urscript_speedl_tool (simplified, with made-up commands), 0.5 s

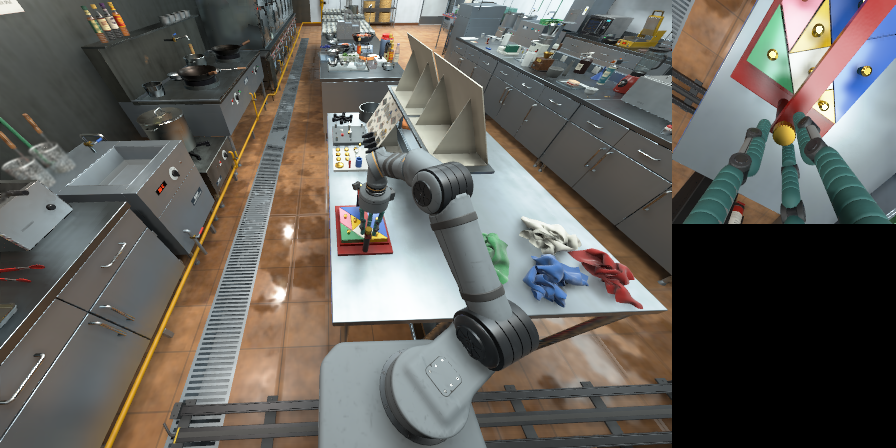R 126 662 558, 0 100 1, 16 -1 99, 34. Base. Camera 1634, 0 75 66, 100 0 0

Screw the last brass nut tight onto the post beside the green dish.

speedl(in_tool([-0.001, 0.001, 0.000, 0.00, 0.00, -2.17]), a=5)
rq_move(186)
set_base([0.000, 0.000, 0.000])
